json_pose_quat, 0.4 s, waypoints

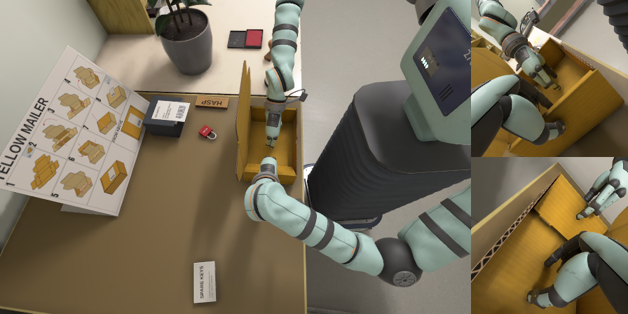R 429 -2 15, 0 0 -100, 31 95 0, 25, tips 12 11 105, 13 60 105, 5 36 61. L 458 128 59, -2 -17 -99, 11 98 -17, 8, tips 13 -27 103, 13 -58 105, 5 -37 57. Base. Camera 520 371 680, 5 -44 -90, -100 4 -7
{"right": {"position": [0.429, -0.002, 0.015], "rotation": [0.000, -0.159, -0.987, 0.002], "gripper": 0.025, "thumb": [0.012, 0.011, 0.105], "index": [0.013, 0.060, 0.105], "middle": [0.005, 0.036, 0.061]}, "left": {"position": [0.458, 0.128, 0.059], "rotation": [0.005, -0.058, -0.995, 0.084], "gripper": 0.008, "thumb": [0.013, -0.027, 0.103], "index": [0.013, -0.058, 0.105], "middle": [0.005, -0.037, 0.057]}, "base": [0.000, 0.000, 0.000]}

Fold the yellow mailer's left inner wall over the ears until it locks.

{"right": {"position": [0.429, -0.002, 0.009], "rotation": [0.001, -0.159, -0.987, 0.003], "gripper": 0.024, "thumb": [0.012, 0.013, 0.105], "index": [0.013, 0.064, 0.105]}, "left": {"position": [0.458, 0.129, 0.058], "rotation": [0.005, -0.058, -0.994, 0.088], "gripper": 0.000, "thumb": [0.016, -0.045, 0.096], "index": [0.017, -0.035, 0.097], "middle": [0.005, -0.038, 0.056]}}
